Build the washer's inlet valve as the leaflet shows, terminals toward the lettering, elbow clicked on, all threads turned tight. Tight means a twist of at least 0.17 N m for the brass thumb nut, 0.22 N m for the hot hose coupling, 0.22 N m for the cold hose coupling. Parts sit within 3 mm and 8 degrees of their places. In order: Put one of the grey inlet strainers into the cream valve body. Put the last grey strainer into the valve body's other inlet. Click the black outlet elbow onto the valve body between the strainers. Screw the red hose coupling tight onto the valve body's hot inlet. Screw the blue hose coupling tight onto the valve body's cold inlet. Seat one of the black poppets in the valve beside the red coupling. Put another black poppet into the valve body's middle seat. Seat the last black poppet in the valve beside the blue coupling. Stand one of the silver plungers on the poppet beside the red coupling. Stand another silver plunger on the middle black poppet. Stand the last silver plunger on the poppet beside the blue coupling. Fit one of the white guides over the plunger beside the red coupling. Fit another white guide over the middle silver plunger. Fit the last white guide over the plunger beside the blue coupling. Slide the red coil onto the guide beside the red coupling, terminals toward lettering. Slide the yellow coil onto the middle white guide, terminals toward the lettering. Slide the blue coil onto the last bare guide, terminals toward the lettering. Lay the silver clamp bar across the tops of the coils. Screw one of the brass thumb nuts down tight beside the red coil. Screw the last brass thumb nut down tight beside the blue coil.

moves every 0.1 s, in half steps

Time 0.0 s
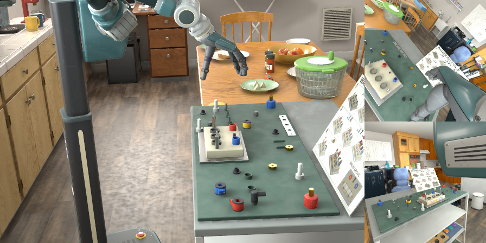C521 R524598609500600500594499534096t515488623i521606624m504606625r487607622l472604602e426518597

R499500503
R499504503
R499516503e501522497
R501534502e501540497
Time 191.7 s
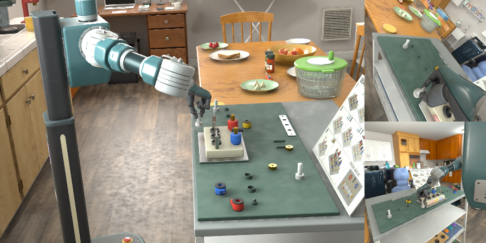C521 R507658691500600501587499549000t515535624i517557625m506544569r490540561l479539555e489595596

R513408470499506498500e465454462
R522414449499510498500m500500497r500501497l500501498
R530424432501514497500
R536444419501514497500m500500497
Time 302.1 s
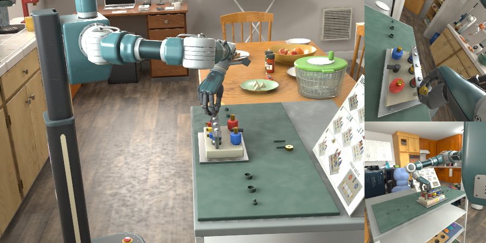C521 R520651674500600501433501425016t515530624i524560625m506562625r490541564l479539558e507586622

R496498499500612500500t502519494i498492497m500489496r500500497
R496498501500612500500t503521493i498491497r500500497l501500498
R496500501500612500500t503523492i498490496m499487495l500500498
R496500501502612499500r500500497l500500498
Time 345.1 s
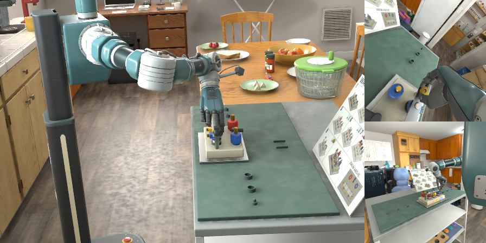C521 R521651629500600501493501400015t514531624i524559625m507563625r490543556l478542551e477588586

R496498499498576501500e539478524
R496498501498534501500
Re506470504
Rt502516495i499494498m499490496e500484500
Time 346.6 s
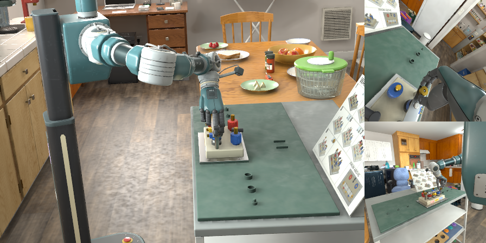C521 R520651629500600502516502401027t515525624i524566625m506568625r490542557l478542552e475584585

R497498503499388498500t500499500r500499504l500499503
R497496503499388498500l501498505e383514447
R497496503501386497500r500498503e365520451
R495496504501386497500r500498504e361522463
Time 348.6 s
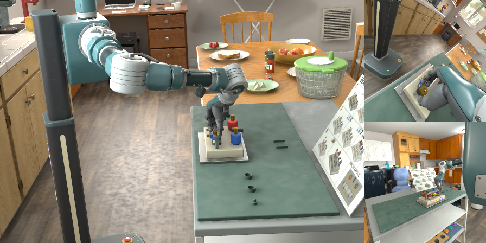C521 R520650628501600501454500589031t515524624i524570626m506570625r490540566l479539560e461585578

R498500501498388501500
R498498501498388501500
R500500500498388501500
R499500498498386501500
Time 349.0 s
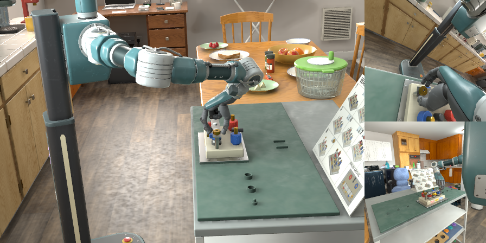C521 R520651628501600502404500528031t515524624i524570626m506570625r490540566l479539560e477585586

R500500500497386499500
R498500501497386499500
R498500501497392499500
R498498501497428499500
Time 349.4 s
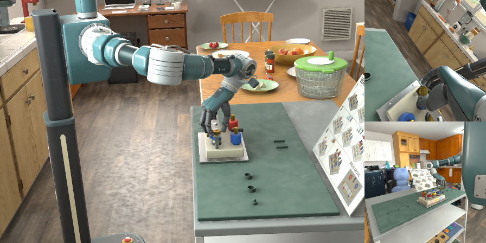C521 R520651628500600502413501450031t515524624i524570626m506570625r490540566l479539560e483585590

R499498503497470499500
hold
hold
R498502501t500502500i500497500m500498500
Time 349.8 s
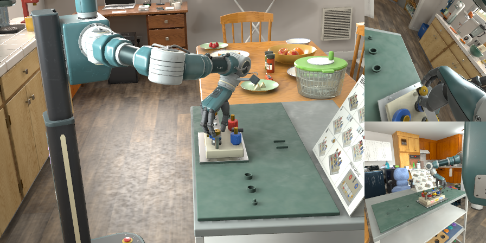C521 R520651628500600501421501439031t515524624i524570626m506570625r490540566l479539560e484585591

Rt500505500i500494500m500495500
hold
Rt500504500i500494500m500495500
R496500501t500504500i500494500m500495500
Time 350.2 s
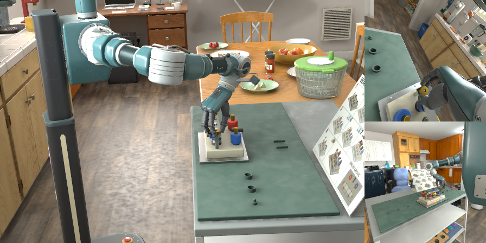C521 R521651628500600501420501439022t515528624i524564626m506565625r490540566l479539560e484585591

Rt500502500i500494500m500495500
Rt500499500i499494500m500500499
R498500501500508500500t500509497i499496498m500496498l500500499
R498500501500546500500t501518495i498493497m500493497r500500497l500500497
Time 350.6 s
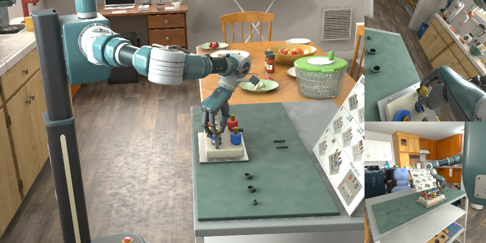C521 R520651628500600501419501441018t515528624i524559626m506564625r490540566l479539560e484585591

R496500501500586500500l501500497
R494498502500606500500m499492497r500500497
R494498502500612500500t502516495i498492497m499490496r500500497l501501498
R494498502500612500500t502514496i499493498m499492497l501501498
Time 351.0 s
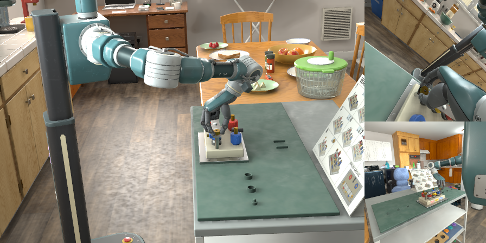C521 R520651628500600501400500507015t515531624i524559625m506563625r490540562l479540556e480586588

R495498504499612498500r500500497l500500498
R497498503499612498500r500500497l500500498
R497498503502612499500l500500498
R497498503502610499500t501515495i498492497m500491497r500501497l500501498
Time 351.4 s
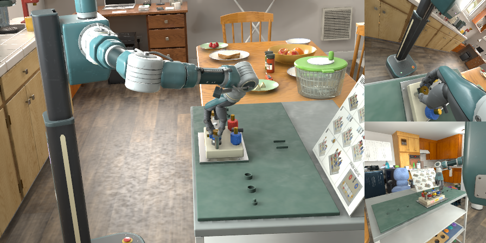C521 R520651628500600500436500577015t516531624i525559625m506563625r490540559l479540553e467586580

R498498505499610498500
R499500504499612498500
R499498503501612497500r499501499l500501499
R501498502501606497500e412498479
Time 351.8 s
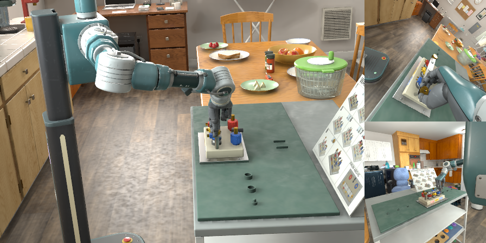C521 R519651629500600500511500599015t516531624i524558625m506563625r490541557l478541552e448582573

R501500502500602500500t500518494i498492497m500489496r500502499l500501499
R503500501500590500500i498491497
R503500501499576498500i498492497
R503500501499568498500t501520493i497491497m499488495
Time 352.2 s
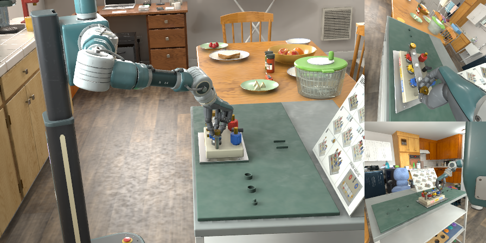C521 R519651629500600501569499572014t515531624i525558625m507563625r490543556l478542551e436580572

R500500500500566500500t501522493i497490497m499487495e482492498
R500500500500568500500e487520498
R502500499498570501500t501521493i498489496e494540496
R502500499498574501500
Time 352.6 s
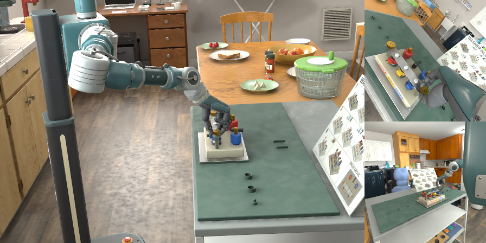C521 R520651630500600501595499532014t516532624i524558626m506563626r490543556l478542551e433582571

R502502499498586501500
R502500499498596501500
R501500497498606501500
R501500497498612501500
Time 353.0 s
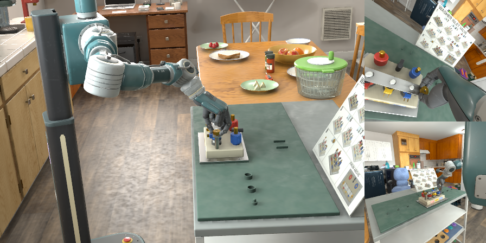C521 R520651630500600501594500467014t516532624i524558625m506563626r490543556l478542551e446585573

R501500497498614501500
R499500496498612501500
R497500497498612501500
R497498497499614503500t501522492i498492497
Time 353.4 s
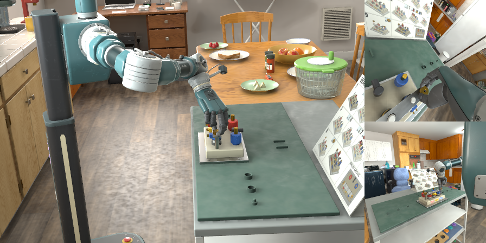C521 R521651629501600501541501409014t516531624i524557625m506562626r490543556l478542551e470586582

R497498497499614503500
R495500498498608501500
R496498499498570501500
R496498499500528500500
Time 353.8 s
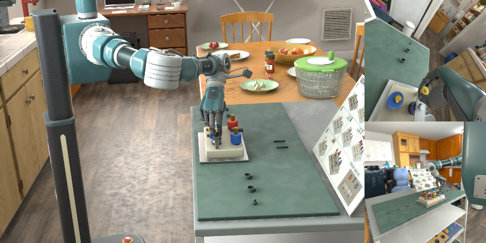C521 R521651629500600500472500404014t516531624i524557625m506562626r490543556l478542551e481587589

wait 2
Rt500518494i498493498m500490496
Rt500507498i499497499m500496498
Rt500499500i500501500m500501500
R496498501500492500500t500499500
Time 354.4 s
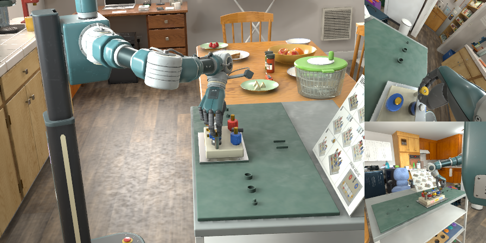C521 R521651628500600501469501405017t516529625i524559626m506563626r490543556l478542551e481587589

R497498503500454500500t500499500i500502500m500502500
R497498503502412499500t500499500i500502500m500502500
R495498504502390499500t499496500i500506500m500505500r500500501l500500501
R495498504499386498500t499494500i500509500m500507500r500500503l501498503
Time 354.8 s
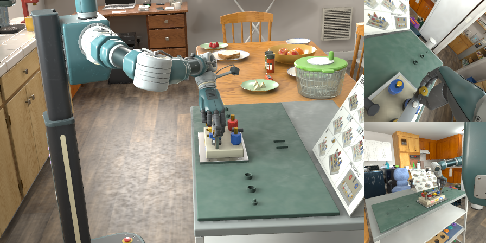C521 R520651629499600501529501404024t516526625i524563626m506567626r490543556l478542552e474587584

R498498505499386498500m500504500r500499503l501497504
R498496505501386497500t499499500r500498506l500499504
R497496503501384497500r500499504l500500503e375486454
R495496504501384497500r499500504l500500503
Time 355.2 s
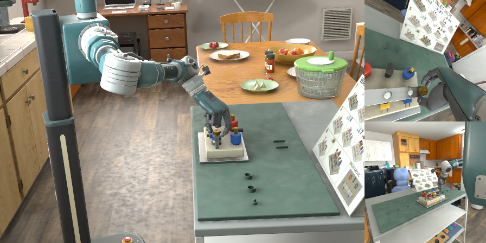C521 R520651629499600501589501455031t515523625i524569626m506570626r490541562l478540556e454584575

R495496504501386497500r500500502e382488475
R497496503501390497500r500500502l500500502e410466488
R499496503501406497500r500500502
R498496501501422497500r500500502
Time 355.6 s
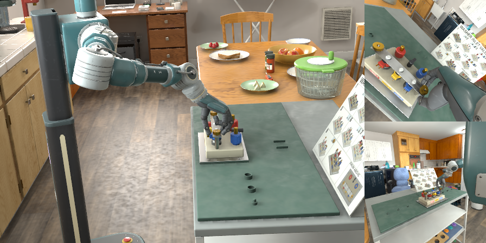C521 R519651629498600500597502524031t515524625i524569626m506570626r490541565l478540559e437579572

R500496500503432497500r500499501l501499501
R500496500503436497500r500499501
R500498500501436497500
R499498503501436497500
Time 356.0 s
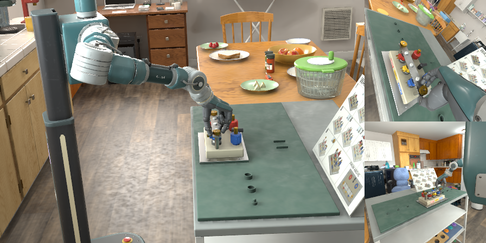C521 R520651629500600500576500565031t515524625i524569626m506570626r490540566l479539560e436576572

R499498503501434497500e517524500
R498498501500422500500
R498498501500406500500
R499498503500396500500
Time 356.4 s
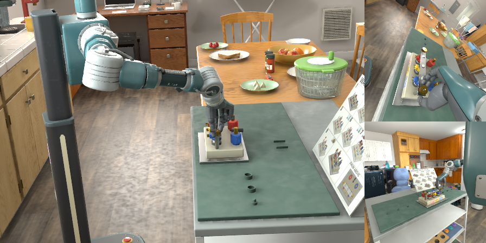C521 R520651628501600500526499596031t515524625i524569626m506570626r490540566l479539560e443581572

R499500503500390500500
R498500501500388500500
R498500501500386500500
R498498501498386501500
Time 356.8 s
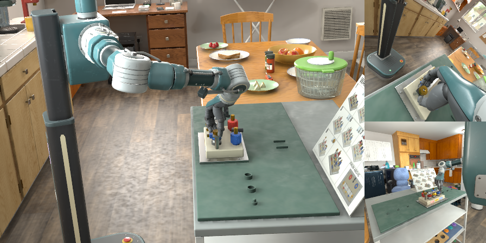C521 R520651628501600502449499586031t515524625i524569626m506570626r490540566l479539560e460585577

R498500501498386501500e587514541
R497500499498388501500
R499500498496388501500e567504539
R499500498496386499500
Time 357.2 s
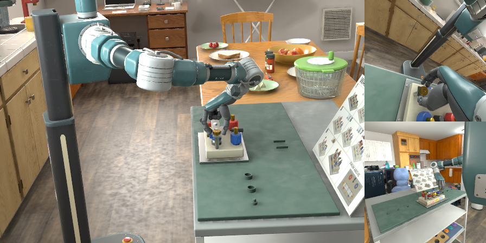C521 R520651628501600502403500522031t515524625i524569626m506570626r490540566l479539560e476587585

R500498500497386499500
R498498501497386499500
R499498503497388499500e523494517
R501498502496420499500
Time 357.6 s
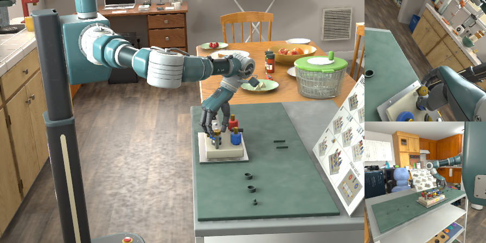C521 R520651628500600502416501446031t515524625i524569626m506570626r490540566l479539560e482587590

R501498502496464499500
R497500499
hold
R496500501500500500500
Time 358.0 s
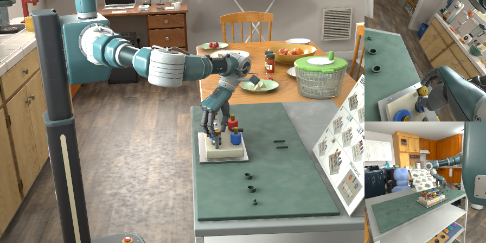C521 R520651628500600501420500440031t515524625i524569626m506570626r490540566l479539560e483587591

hold
Rt500505500i499495500m500495500
R498500501t500506500i499494500m500494500
R498502501t500506500i500494500m500494500
Rt500506500i500494500m500494500
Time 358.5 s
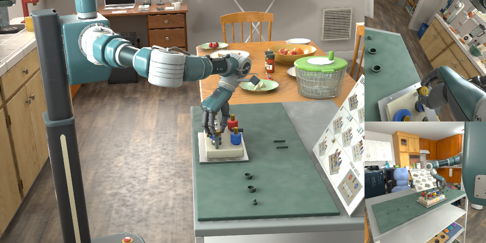C521 R520651628500600501420501440021t515528625i524563626m506565626r490540566l479539560e483587591

Rt500500499i500494500m500499500
Ri500494499
Rt501512497i499495498m500493497r500500499
Rt502524493i498492497m499488495r500500497l500500498
R498500501499514498500t503529490i498490496m499486494l501500497
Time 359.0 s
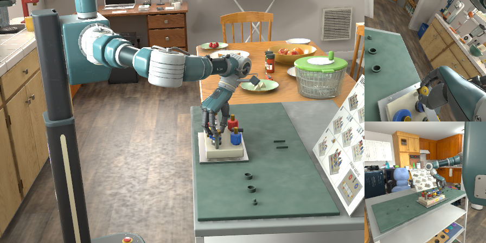C521 R520651628500600501420501440016t515530624i524559625m506563626r490540565l479539559e484587591

R496500501499554498500r500500497
R494498500500590500500t502525491m500486494r500500497l501501497
R494498500502608499500t502527490i498489496m500484493r500500497
R494498502502612499500t502530487i497488495m500482492r500500497l500500498
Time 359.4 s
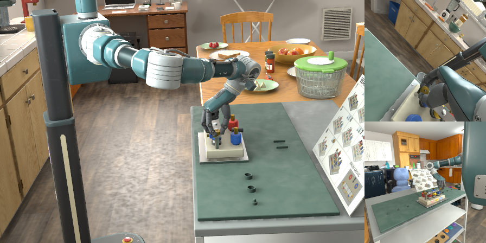C521 R520651628501600500400501490013t516533624i524558625m506564626r490540561l479540555e481587589

R495498504500612500500t501527489i498490496m500483493r500500497l500500498
R495498504500610500500l500500498
R498498505500610500500t500523491i498492497m499485493r500501497l500501498
R498498505501612497500l500501498
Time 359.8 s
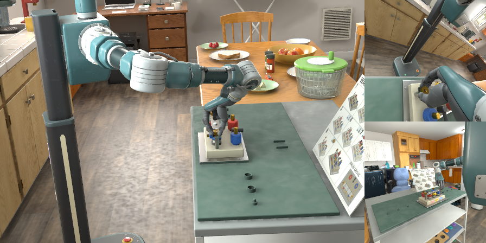C521 R520651628500600500424500565013t516533624i524557625m507564626r490540558l479540553e470587582

R498498505501612497500
R499498504499612498500t500526489i498491496m498483492r499501499l500501499
R501500504500612500500t501529487i498489495m498482491
R501498504499610498500t501532485i497487495m499480491r499502499e409488473
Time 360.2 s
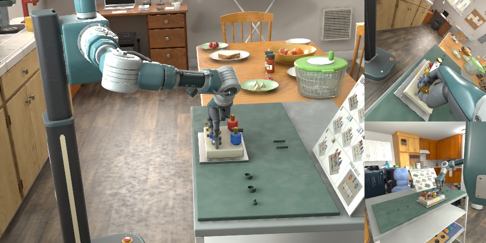C521 R519651629499600500495500600012t517533624i524557624m505563625r490541557l478541551e452583574

R503498503499604498500t501532485
R503500503499598498500m500480491
R504500501499584498500t500532485e454464495
R504500501499568498500e477454500
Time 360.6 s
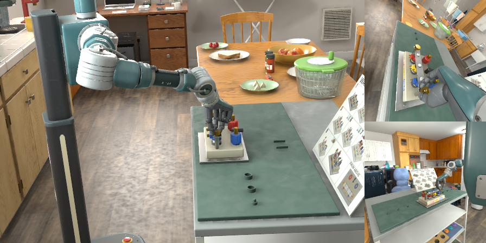C521 R519651629499600501560499580012t517533624i523556625m507564626r490543556l478541551e438578572

R504500499497560499500
R504500499497558499500
R504500499497558499500
R504500499497560499500
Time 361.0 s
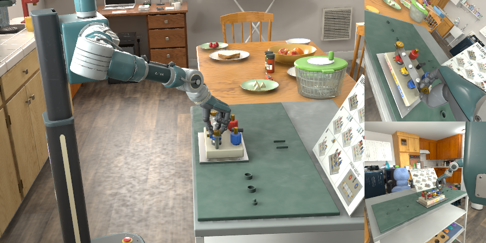C521 R519651630500600502588499548012t515533624i523556624m507564626r490543556l478541551e436573572

R503500497497560499500
R503500497496566499500i498490495m498479490
R504500494496580501500
R504500494496588499500
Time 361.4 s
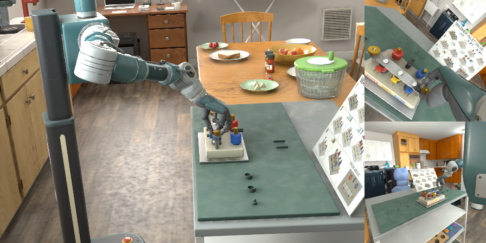C521 R520651630500600502600500501011t514534624i523555624m504564626r490543556l478541551e440576572

R504498492496582499500
R503498490496570499500
R501498491496562501500t505532485i498493497m502478489
R498498490496560501500
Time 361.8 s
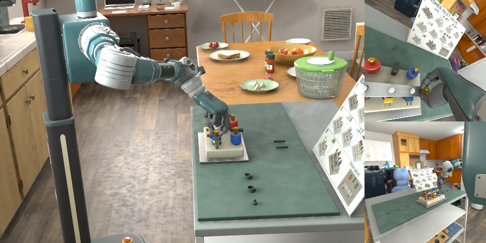C521 R520651631500600502588501452011t511533624i523554623m504564626r490543556l478541551e452581574

R498498490496560501500
R498498490496556501500
R496498489496538501500t510532485i499496498m499478490
hold
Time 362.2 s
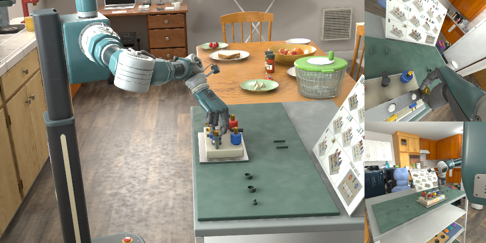C521 R521651631501600502566501425010t507533623i522551622m508565626r490543556l478541551e462585578

Rt514533485i500498499m498479490
hold
hold
Rt514533485m495477489
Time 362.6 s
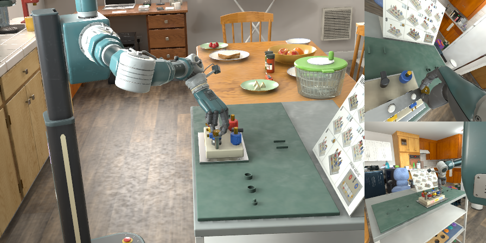C521 R521651631501600502565501424010t509534623i524552623m510566626r490543556l478541551e463585578

Rt511525490i499498499m496481492
Rt504509498i500499500m499493498
Rt499500500i500501500m502500500
Rt499499500m501501500
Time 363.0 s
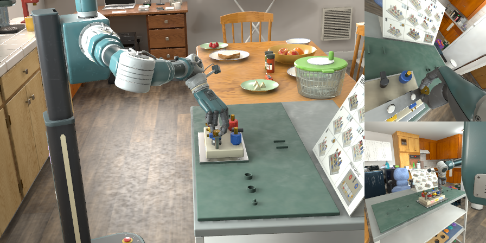C521 R521651630501600502565501424013t509532624i524552623m509566626r490543556l478541551e462585578

R495500491t499499500i500502500m501502500
Rt500499499i500503500m501503500
Rt501494499i500509501m500506500r500499501l500499501
Rt504488500i502519502m500512500r500497503l501498503
R495498491t505485501i500525502m497517499r500498506l501498505
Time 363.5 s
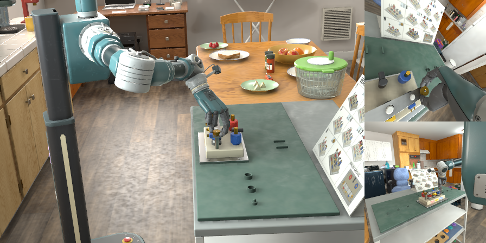C521 R520652629500600502564501423027t510525623i525562624m510573626r490541557l478540552e462585578

R497488499t504484501i498528501m497516500r500499504l500499503
R499474504t502484501i498520501m497515500r500500503l500500502
R499452504t501486500i499513500m499510500r500500502l500500502
R499434503t501491500i500505500m499504500
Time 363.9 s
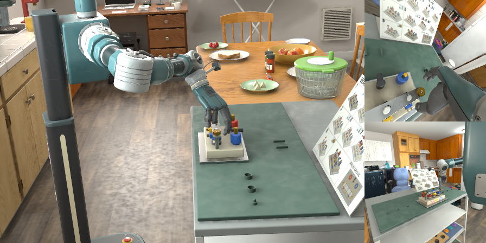C521 R520647629500600501564501424071t514506625i524590625m507592625r490540562l478539556e462585578

R498422501m500499500r500500502
R496416499r500500502l501500502
R498418501m500499500r500500502
R498426501r500500502
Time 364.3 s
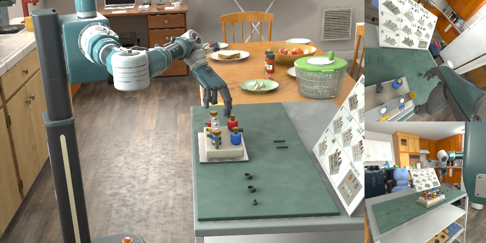C521 R520630629500600501565500424076t515501625i524592625m506592625r490540565l479539558e460583577

R499444503l500500501
R497464503
R496484501
R498494501
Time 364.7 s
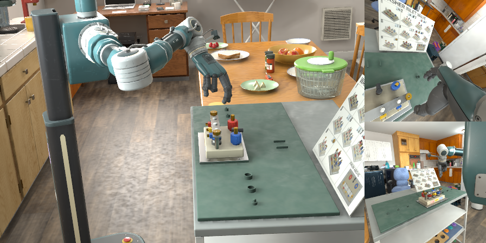C521 R520622629500600501565500424076t515501625i524592625m506592625r490540566l478539559e461583577

hold
hold
hold
hold
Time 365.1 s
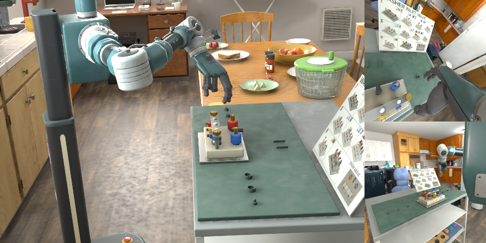C521 R520622629500600501565500424076t515501625i524592625m506592625r490540566l478539559e461583577

hold
hold
hold
hold
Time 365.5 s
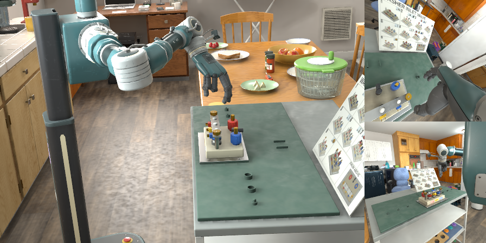C521 R520622629500600501565500424076t515501625i524592625m506592625r490540566l478539559e461583577

done
